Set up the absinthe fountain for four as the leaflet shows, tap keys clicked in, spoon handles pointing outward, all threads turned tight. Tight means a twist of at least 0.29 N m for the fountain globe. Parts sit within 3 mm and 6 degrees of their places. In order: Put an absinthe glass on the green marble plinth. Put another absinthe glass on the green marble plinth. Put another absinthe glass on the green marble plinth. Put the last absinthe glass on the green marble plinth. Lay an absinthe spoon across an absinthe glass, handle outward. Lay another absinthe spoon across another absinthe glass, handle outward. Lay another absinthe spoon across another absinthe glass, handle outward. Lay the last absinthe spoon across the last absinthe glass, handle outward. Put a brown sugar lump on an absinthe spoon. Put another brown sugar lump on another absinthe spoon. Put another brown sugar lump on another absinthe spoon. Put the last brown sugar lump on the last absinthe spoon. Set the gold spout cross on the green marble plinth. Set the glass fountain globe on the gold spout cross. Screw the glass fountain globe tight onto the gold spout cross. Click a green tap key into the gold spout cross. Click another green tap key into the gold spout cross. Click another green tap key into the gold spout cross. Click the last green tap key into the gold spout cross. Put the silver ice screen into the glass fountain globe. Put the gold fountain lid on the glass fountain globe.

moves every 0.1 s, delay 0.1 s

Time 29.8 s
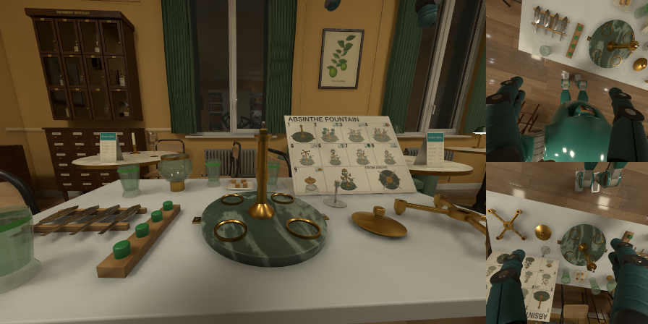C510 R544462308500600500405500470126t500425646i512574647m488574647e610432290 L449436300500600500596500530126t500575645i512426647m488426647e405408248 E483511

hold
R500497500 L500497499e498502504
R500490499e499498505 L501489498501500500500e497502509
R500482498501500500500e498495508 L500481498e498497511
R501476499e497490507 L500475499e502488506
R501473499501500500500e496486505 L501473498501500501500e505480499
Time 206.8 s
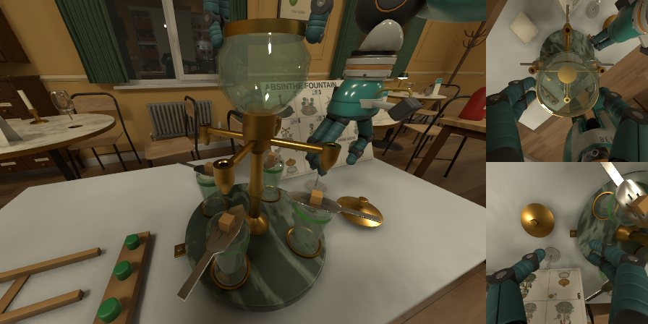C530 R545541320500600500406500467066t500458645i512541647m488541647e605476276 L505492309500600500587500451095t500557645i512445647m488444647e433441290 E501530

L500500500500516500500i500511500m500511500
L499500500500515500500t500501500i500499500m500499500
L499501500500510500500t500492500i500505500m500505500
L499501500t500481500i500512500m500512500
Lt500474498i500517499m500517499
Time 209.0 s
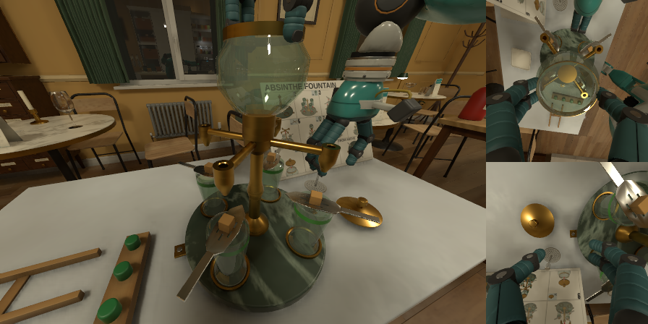C530 R545541320500600500406500467066t500458645i512541647m488541647e605476276 L505492309500600500543500410080t500551646i512453646m488453646e433443290 E501530

L499501500500505500500
hold
hold
Rt500509500i500492500m500492500 L498500500t500486500i500510500m500510500
Rt500512500i500488500m500488500 Lt500501500i500500501m500501500
Rt500512500i500488500m500488500 Lt500502500i500498500m500498500
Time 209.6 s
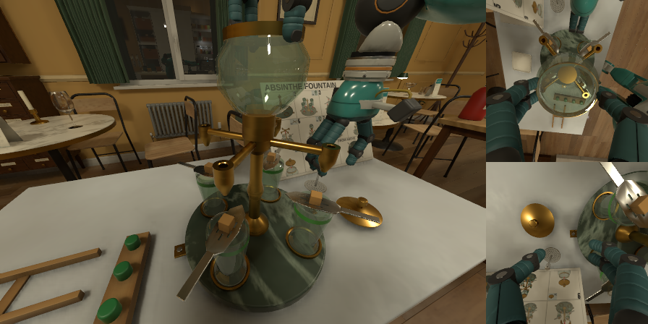C530 R545541320500600500406500467060t500462645i512538647m488538647e605476276 L505492309500600500541500409081t500551646i512454647m488453646e433443290 E501530

R500498500t500502500i500498500m500498500 L498498499t500502500i500497500m500497500
R500490500t500507499i500494499m500494499 L499492500t500502500i500496500m500496500
R499480499t500502500i500498500m500498500 L498485501t500506500i500492500m500492500
R499466498t500508499i500493499m500493499 L489481504500498500500t500510500i500489500m500489500
R497455497t500500501i500498500m500498500 L478482507500496500500t500507500
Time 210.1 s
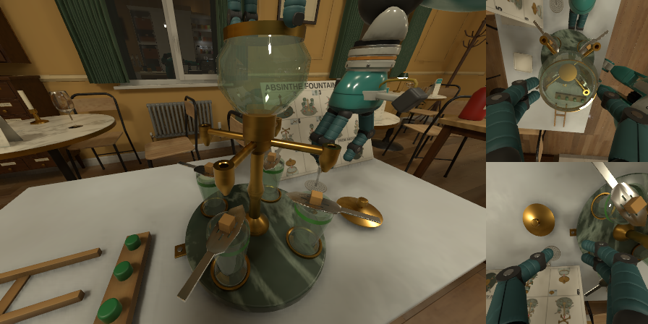C530 R545535319500600500406500466040t500472645i512528647m488529647e605472276 L504488309500600500539500408093t500557646i512447647m488447647e431441289 E501530

R494449493t500504499i500496499m500496499 L467489511500494500500t500503500m500495500
R492448489t500498500i500501500m500501500e498472502 L459500515500493500500t500499500
R488449483t500498500e497472502 L455507517500492500500e464504493
R483454476e494476502 L457510515499492500500
R478463468 L461511514500493500500
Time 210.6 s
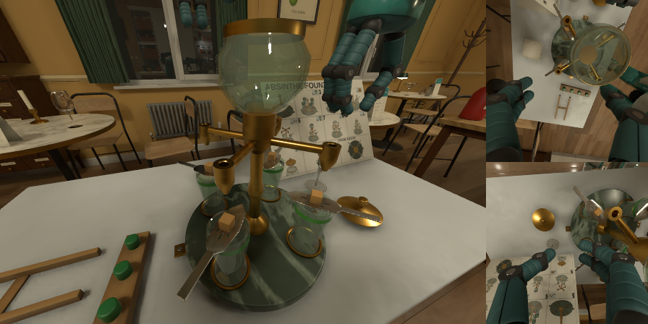C530 R540507313500600501406500466037t500473645i512526646m488527646e604457276 L483486317500600500550500414104t500561646i512440647m488440647e414441286 E501530

R473475461 L468515511500494500500
R470488456 L478519508500495500500
R467497455 L487519505
R465503457 L494514503
R462503459 L498509501
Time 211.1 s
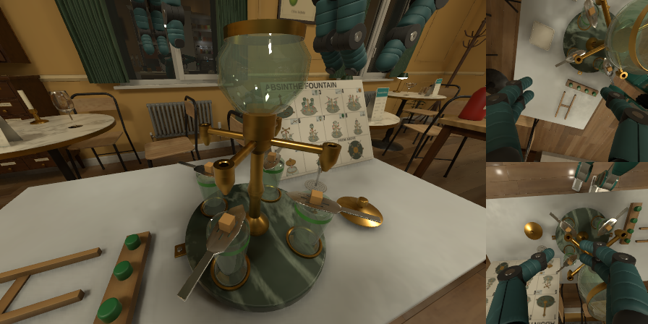C530 R525498291500600501406501466038t500472645i512527646m488527646e595453281 L470495321500600500557500418104t500561646i512440647m488440647e406446284 E501530

R459504462e462493516
R456504465e456492516
R453503469499501501500 L500500500500499500500
R451504474
R448504480 L500500500500500500500
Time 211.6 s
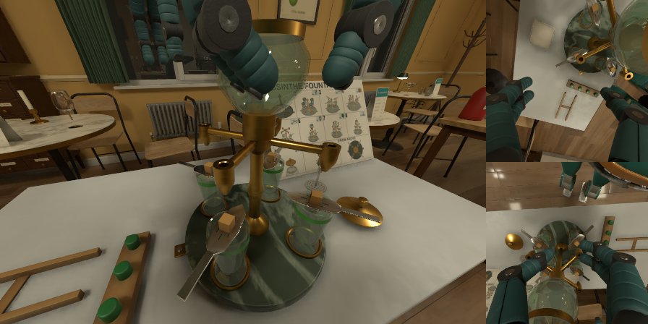C530 R501500271500600500406500467038t500472645i512527646m488527646e570450289 L470496321500600500558500418104t500561646i512440647m488440647e406446284 E501530

R447507483
R448514486
R452523488
R459533490
R466541492
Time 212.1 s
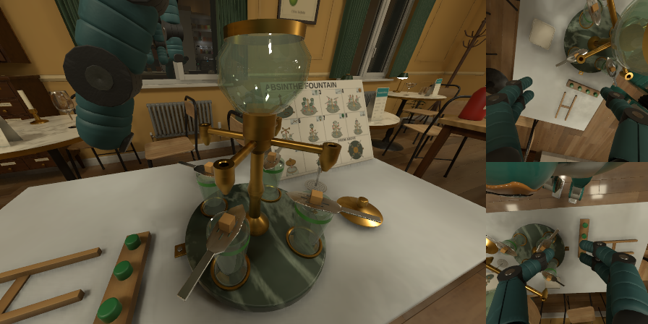C530 R473508263500600500406500467038t500472645i512527646m488527646e541454289 L470496321500600500558500418104t500561646i512440647m488440647e406446284 E501530

R474548494e473524496
R480552496e479526496
R485554497e484530496
R490554497e488531495
R494553498
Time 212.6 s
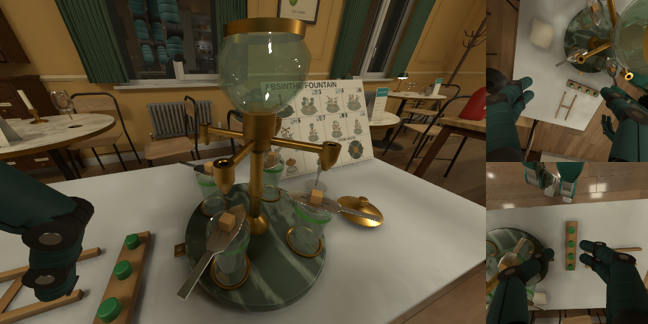C530 R461535260500600499405500467038t500472645i512527646m488527646e529469287 L470496321500600500558500418104t500561646i512440647m488440647e406446284 E501530

R496550499
R498541500
R499531501
R500522500
R500513500
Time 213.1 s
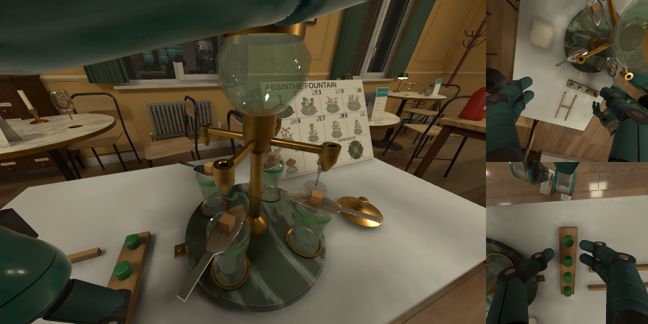C530 R459558259500600499405500467038t500472645i512527646m488527646e527481284 L470496321500600500558500418104t500561646i512440647m488440647e406446284 E501530

R500506500
hold
hold
hold
hold
R500508500t500508500i500493500m500492500
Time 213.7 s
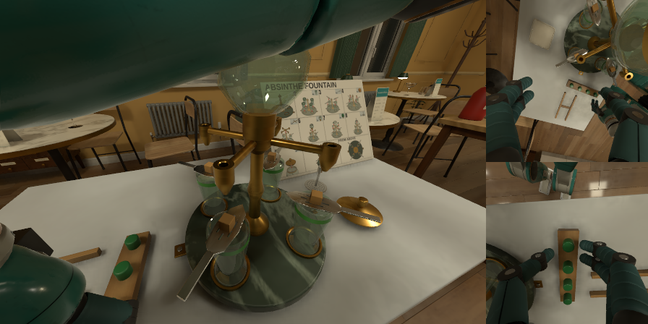C530 R459561259500600499405499467038t500472645i512527646m488527646e527482284 L470496321500600500558500418104t500561646i512440647m488440647e406446284 E501530

R500516499t500511500i500489500m500489500
R501516499t500511500i500489500m500489500
R501510499t500507500
R500505500t500505498i500496499m500496499
Rt500513495i500490497m500490497
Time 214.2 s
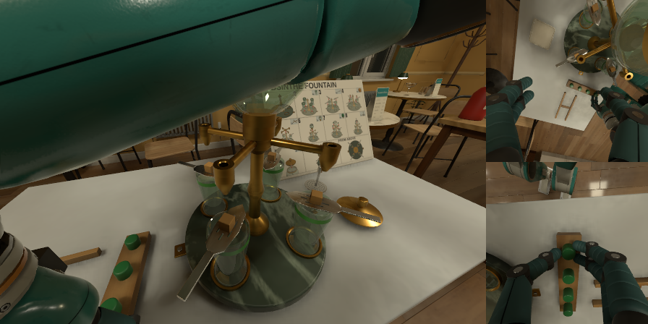C530 R459567259500600499405499468016t500484645i512516646m488516646e527486283 L470496321500600500558500418104t500561646i512440647m488440647e406446284 E501530

Rt500515494i500489496m500488496
Rt500514494i500489496m500488496
Rt500514494i500489496m500488496
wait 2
Ri500489496
hold
R500499500
R500491500
R501481501t500515494i500488496m500488495
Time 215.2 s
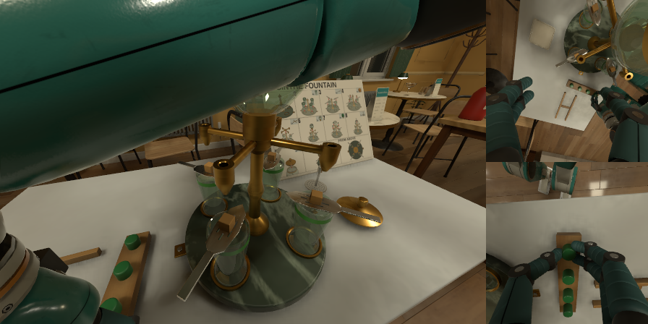C530 R459566259500600499405499467011t500486644i512514646m488514646e527485283 L470496321500600500558500418104t500561646i512440647m488440647e406447284 E501530

R504470503500503500500m500487495e505479507
R510461506500506500500i500488495
R517456512500510500500
R522456516500514500500
R526458519500517501500
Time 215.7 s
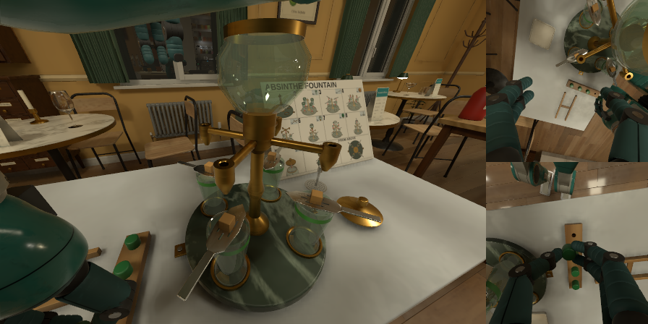C530 R465547263499600500402499479011t500486644i512514646m488514646e536472289 L470496321500600500558500418104t500561646i512440647m488440647e406446284 E501530

R528459521500518501500
R529460521500518500500
R530461521500518500500
R530461522500519501500e537474501
R528462521500518501500
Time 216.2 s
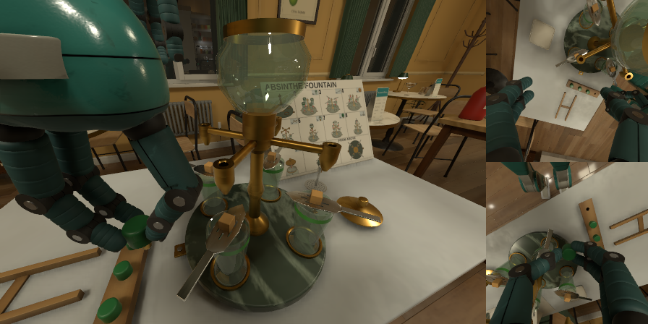C530 R481525275498600501401497513011t500486644i512514646m488514646e557459292 L470496321500600500558500418104t500561646i512440647m488440647e406446284 E501530

R525466518500516500500
R522472516499514500500
R519482514499512500500
R515492511500509500500
R508501506500505500500
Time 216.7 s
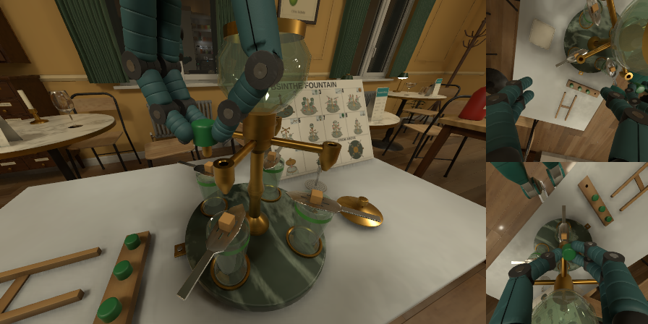C530 R493510284497600501408497539011t500486644i512514646m488514646e570452290 L470496321500600500558500418104t500561646i512440647m488440647e406446284 E501530

R502506502
hold
R500502500
hold
hold
hold
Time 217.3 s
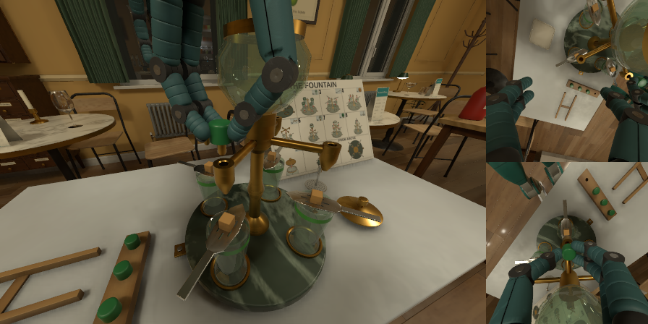C530 R495511285497600501409497542011t500486644i512514646m488514646e571453290 L470496321500600500558500418104t500561646i512440647m488440647e406446284 E501530

R500506500501499500500
R501512500501499501500
R501512500t500514494m500488495
R500510500
R500509500
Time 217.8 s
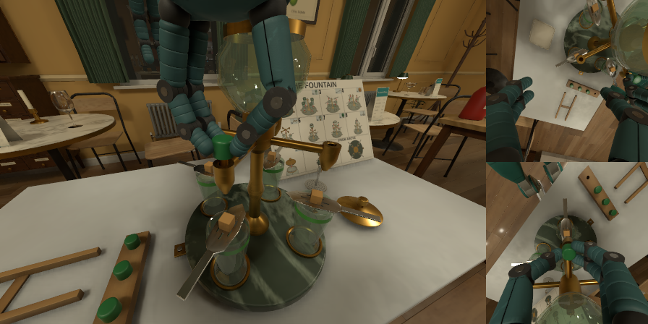C530 R495516285496600502409495541011t500486644i512514646m488514646e571456290 L470496321500600500558500418104t500561646i512440647m488440647e406446284 E501530

R500509500
R500508500
R500509500
hold
Rt500516493m500487495
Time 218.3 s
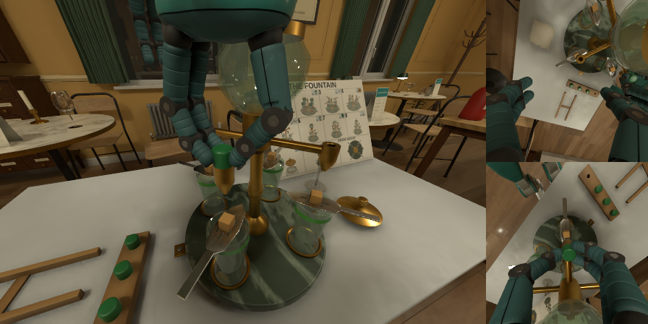C529 R495518285495600502409495541011t500486644i512514645m488514646e571457290 L470496321500600500558500418104t500561646i512440647m488440647e406447284 E501530

Rt500517492i500487495
Rm500486495
hold
Rt500517492i500486495
hold
R500505500
R500502500
R500500500
R500498500
hold
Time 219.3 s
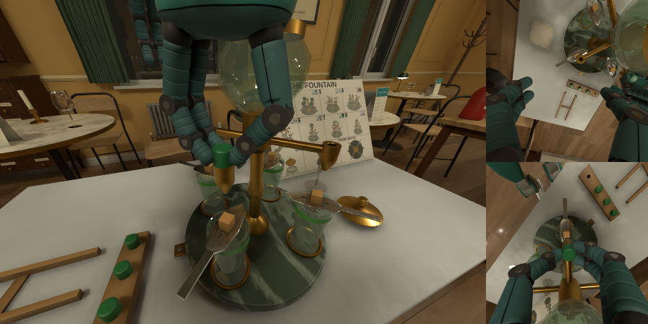C530 R495518285496600502409495541011t500487644i512514646m488514646e572457290 L470496321500600500558500418104t500561646i512440647m488440647e406446284 E501530

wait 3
R500498500t500513495i500490496m500489496
Rt500504499i500496499m500496499
Rt500499500i500501500m500501500
R500497499t500498500i500502500m500502500
R500492499t500497499i500503499m500503499
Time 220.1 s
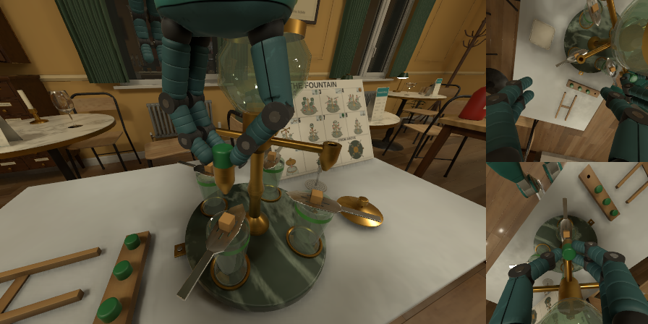C530 R495517285496600502409495541014t500485645i512516646m488515647e571456290 L470496321500600500558500418104t500561646i512440647m488440647e406446284 E501530

R500490499500499500500t500496499i500504499m500504499
R496497496500498500500t500490500i500510500m500511499
R491507491499496500500t500490501i500509501m500510501
R484518486499493499500m500507501
R479527482500491499500t500496501e473511504
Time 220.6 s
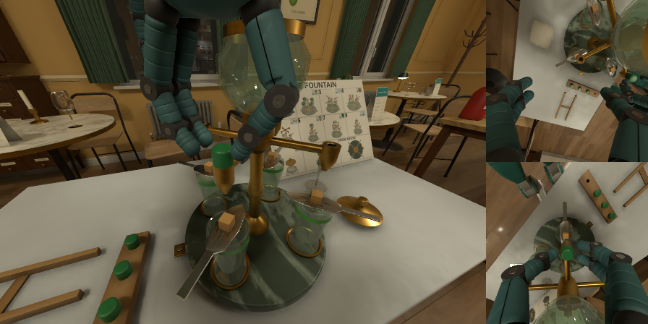C530 R492517282496600501407496537033t500475645i512525646m488526646e567457291 L470496321500600500558500418104t500561646i512440647m488440647e406446284 E501530

R474534481500490499500
R471536482500489499500i500501500
R469538485500488499500
R467538488500487499500
R467538491500488499500
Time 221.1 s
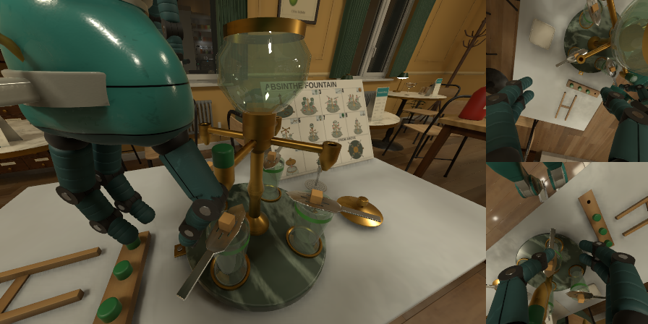C530 R477536273498600500401498517037t500473645i512527646m488527647e547468291 L470496321500600500558500418104t500561646i512440647m488440647e406446284 E501530

R466537494500488500500
R467535498500489500500
R470531500500490500500
R477526501500492500500
R484521502500495500500
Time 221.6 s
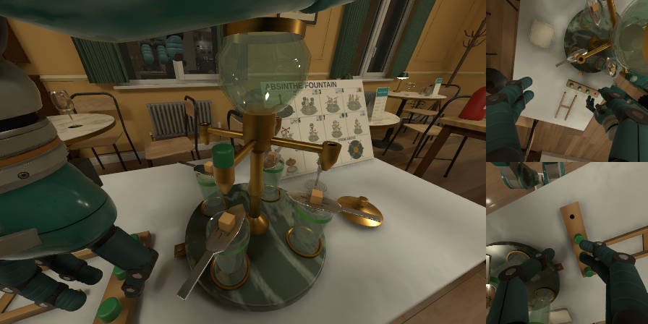C530 R459554271500600499400500496037t500472645i512527646m488527647e530480286 L470496321500600500558500418104t500561646i512440647m488440647e406446284 E501530

R491515501
R497510500500499500500
R500505501
hold
hold
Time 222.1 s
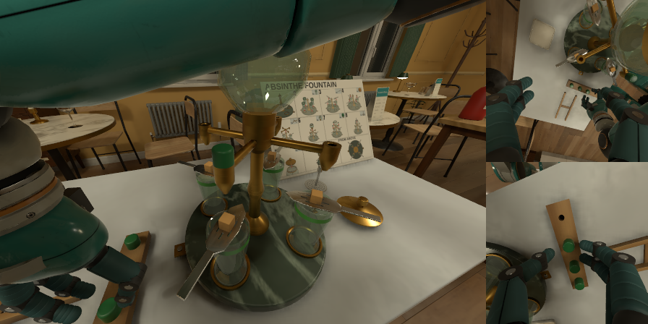C530 R456561271500600499400500492037t500472645i512527646m488527647e527483284 L470496321500600500558500418104t500561646i512440647m488440647e406446284 E501530

hold
hold
R500508499t500508500i500492500m500492500e499501499
R500516499501500501500t500512500i500489500m500488500
R500515499t500512500i500488500m500488500
R500510500t500502500i500499500m500498500
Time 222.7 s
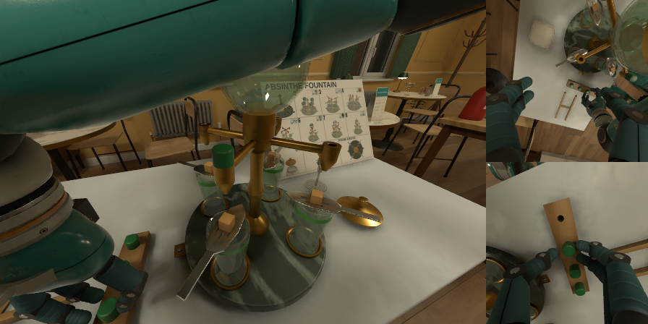C530 R456565271499600500400499492019t500482645i512518647m488517647e527485283 L470496321500600500558500418104t500561646i512440647m488440647e406446284 E501530

R500505500t500509497i500493498m500492498
Rt500501500i500498500m500498500
Rt500509497i500492498m500492498
Rt500516493i500488496m500487495
Rt500521490i500485494m500483493
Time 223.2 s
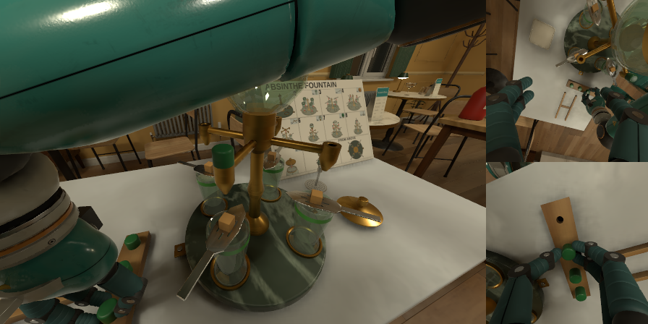C530 R456567271499600500400499492012t500486645i512515646m488514647e526486283 L470496321500600500558500418104t500561646i512440647m488440647e406446284 E501530

Rt500518492i500487495m500485494
Rt500516493
R500499500t500515493m500486494
R500491500t500514494i500488496m500487495
R500480500
R501466500i500489496
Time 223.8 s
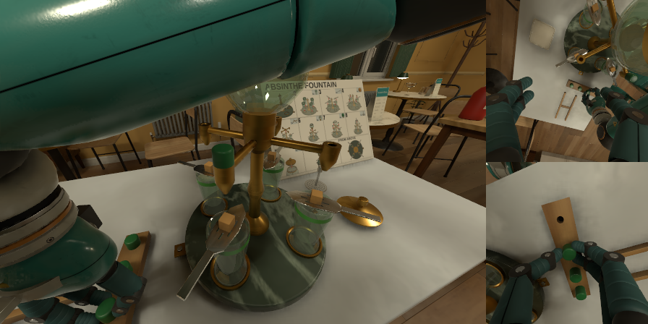C530 R456564271499600500400499492011t500486644i512514646m488514646e527483284 L470496321500600500558500418104t500561646i512440647m488440647e406446284 E501530

R502455500499499500500t500513494m500488495
R504448500499498500500e508468507
R508446500500497500500t500513495i500490496
R513446501500495500500
R518448501499493499500
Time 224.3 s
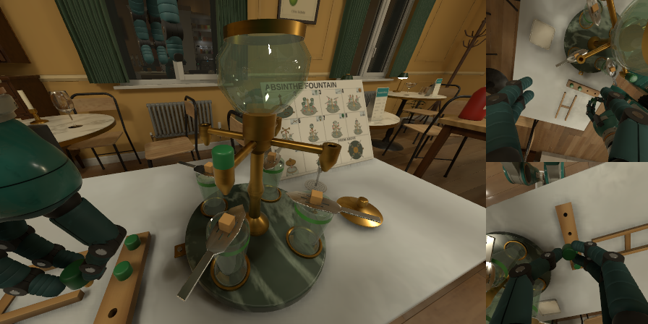C530 R459538271499600500401499489011t500486645i512514646m488514646e533468288 L470496321500600500558500418104t500561646i512440647m488440647e406447284 E501530

R526452502499490499500
R534457503499487500500t500512495m500489496
R542467505499484500500
R548474507499481500500i500491496m500490496
R550479510499480500500e552489501
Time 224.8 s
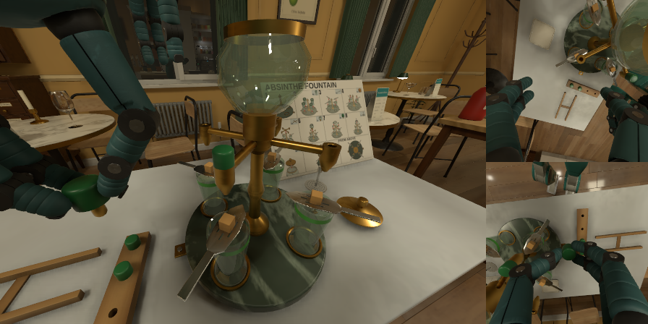C530 R477515273498600499406498465012t500486645i512514646m488514646e553457291 L470496321500600500558500418104t500561646i512440647m488440647e406447284 E501530

R551480514500479500500
R549480517500479500500
R548479520499479499500
R547479523499479499500
R545480526499479500500
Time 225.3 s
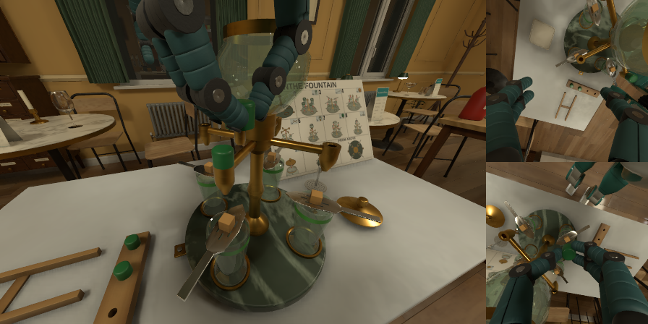C530 R504503282498600498427497431012t500486645i512514646m488514646e582453287 L470496321500600500558500418104t500561646i512440647m488440647e406446284 E501530

R543483527500480500500
R540488526500481500500
R532504522500484500500
R523522517500489500500
R513530510500493500500
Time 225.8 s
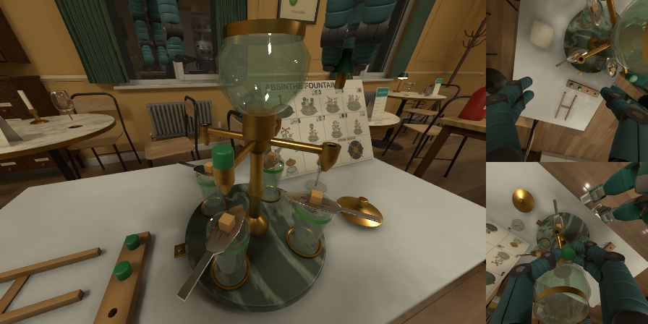C530 R525500295498600497454496411012t500486645i512514646m488514646e598457280 L470496321500600500558500418104t500561646i512440647m488440647e406447284 E501530

R506529505
R502522501
R500513500e501503500
R499505500
R500502500
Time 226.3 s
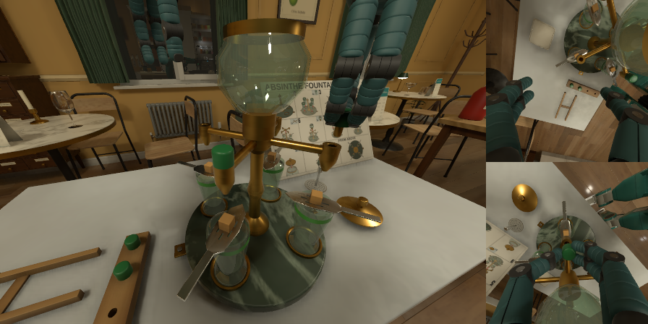C530 R528511297498600496458496409012t500486645i512514646m488514646e600462280 L470496321500600500558500418104t500561646i512440647m488440647e406446284 E501530

hold
hold
hold
R499505502500499499500
R499510503501498499500
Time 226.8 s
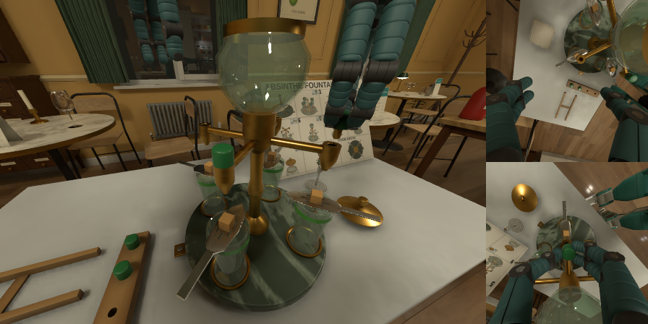C530 R528512298499600497458496409012t500486645i512514646m488514646e600462280 L470496321500600500558500418104t500561646i512440647m488440647e406446284 E501530

R499512501
R500510500
R500509500
R500509500
R500508500
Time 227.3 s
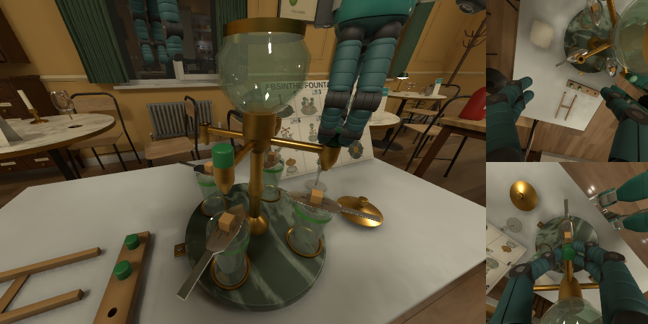C530 R528518298499600498459497409011t500486645i512514646m488514646e600465280 L470496321500600500558500418104t500561646i512440647m488440647e406446284 E501530

R500509500
Rt500513494i500489496m500488496
Rt500514494i500488496
Rt500515493m500487495
Rt500516493i500487496m500486495
hold
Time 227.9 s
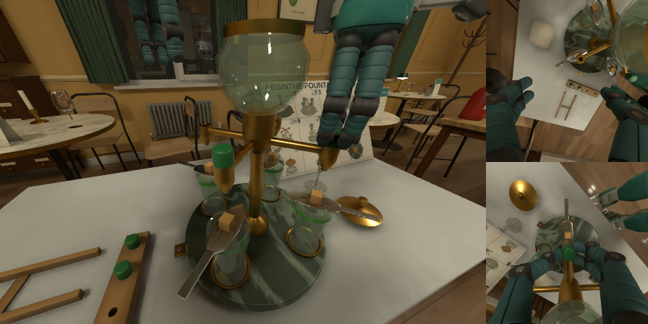C530 R528518298499600498459497409011t500487644i512515645m488514646e600465280 L470496321500600500558500418104t500561646i512440647m488440647e406447284 E501530

Rt500517493
Ri500486495
R500505500
R500502500
R500499500
R500498500
R499498500
R499498500t500515493i500487496m500486495
Ri500488496m500487495
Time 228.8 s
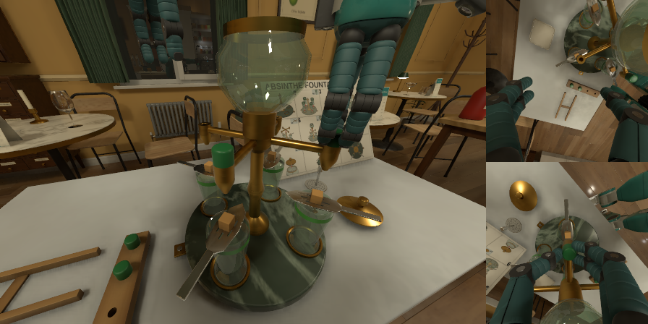C530 R528517298499600497459497409011t500487645i512515646m488514646e600465280 L470496321500600500558500418104t500561646i512440647m488440647e406446284 E501530

Rt500514494i500489496m500488495
Rt500513494m500489495
Rt500512494i500490496
Rt500509496i500493497m500492497 L499502499t500495500i500503500m500504500
R500498500t500503499i500497499m500497499 L497507496500498500500t500487500i500511500m500512500
Rt500499500i500501500m500501500 L493514493500495500500t500488500i500511500m500512500
Rt500498500i500502500m500502500 L489524487500493500500i500511500m500512500
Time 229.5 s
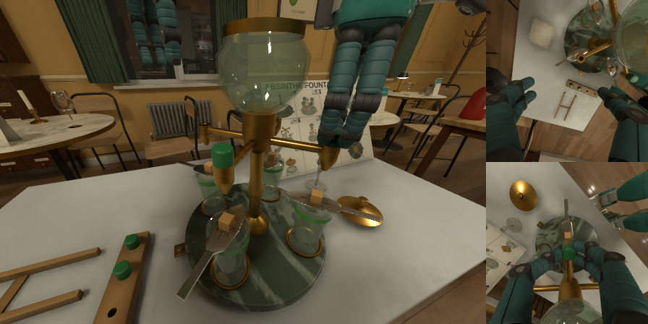C530 R528517298499600498459497409014t500485645i512516646m488515647e600465280 L468499320500600500561500420086t500552646i512448647m488449647e403448283 E501530

R500497500t500497500i500503500m500503500 L486531483500491500500t500496500i500511500m500512500
R500491500t500496500i500504500m500504500 L483537480499489500500t500497500i500511500m500512500
R501484502t500493500i500507500m500507500 L481541478499487500500t500495500i500512500m500512500
R506485510i500505500 L481542478500487500500t500493500i500512500m500512500e477513486
R511492520i500503500m500504500 L482542478500488500500t500491500i500512500m500511500
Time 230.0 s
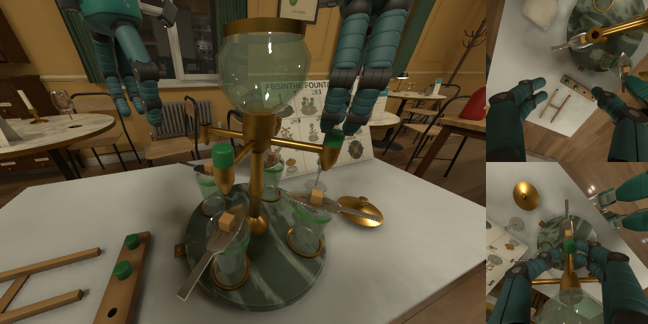C530 R529512300499600498459497409027t500478645i512522647m488522647e600462280 L459519309500600500576500435063t500545646i512463647m488465647e392455277 E501530

R516506530500501500500t500498500 L483543479500489500500t500491500i500505500m500505500
R519520536 L484545481500490500500t500488500i500505500m500505500
R521527539501501499500 L486545484500491500500t500492500i500501500m500501500
R521529539 L488545486500492500500t500495499i500507499m500507499
R521531539 L490544488500493500500t500497500i500503500m500501500
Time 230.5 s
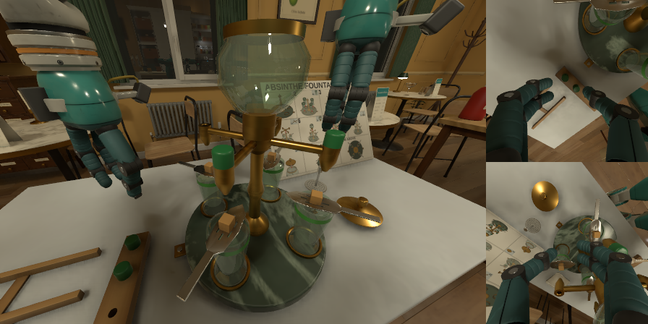C530 R539521319499600498458498409030t500476645i512523647m488523647e601467279 L451544299500600500587500450043t500532646i512471647m488472647e384466271 E501530

R521531539 L493540492500495500500t500494499i500505499m500504499e498518498
R521531539502501500500 L496534495t500487497i500508498m500508498
R521532538e490512505 L498527498500499500500t500498500i500499500m500499500
R518533533e488512505 L500518499m500497501
R514533527 L500510500
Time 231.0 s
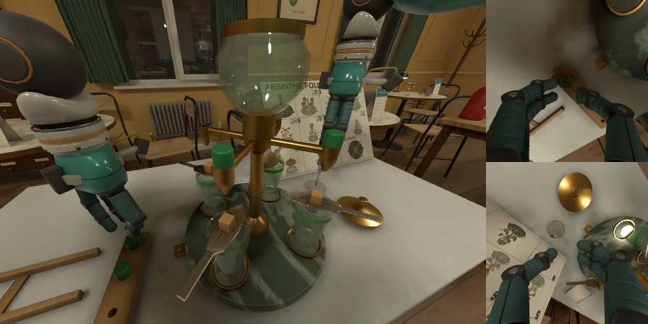C530 R550539339499600499457498410030t500476645i512523647m488523647e596475281 L449560296500600500589500455033t500525645i512475646m488476646e384474271 E501530

R509532518 L500505500
R505527510501500499500
R502519504
R501512501
R499505500
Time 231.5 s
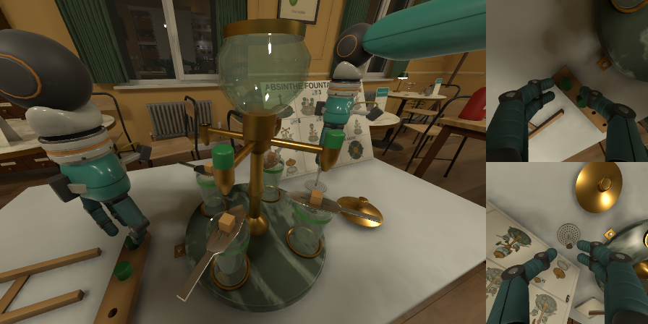C530 R553552345500600499457499410030t500476645i512523647m488523647e592482283 L449562296500600500589500455037t500528645i512473646m488474647e384475271 E501530

hold
hold
hold
hold
L500508500t500492500i500508500m500509500
L500516500t500488500i500512500m500512500
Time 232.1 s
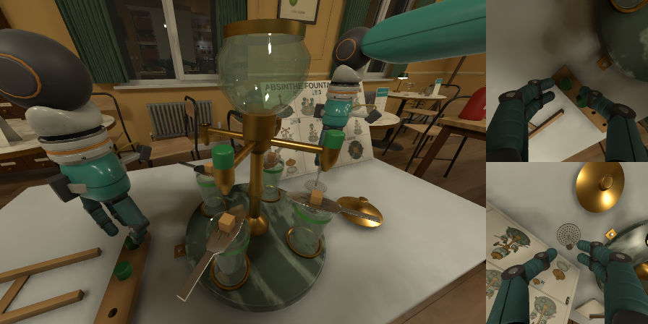C530 R552552345500600500457499410030t500476645i512523647m488523647e591482283 L449562296500600500589500455037t500528645i512473646m488474647e384476271 E501530

L500516500t500488500i500512500m500512500
L500511501t500498499i500502499m500502499
Lt500491497i500507498m500508498
L500502499t500484493i500512495m500513495
Lt500488496i500510497m500511497
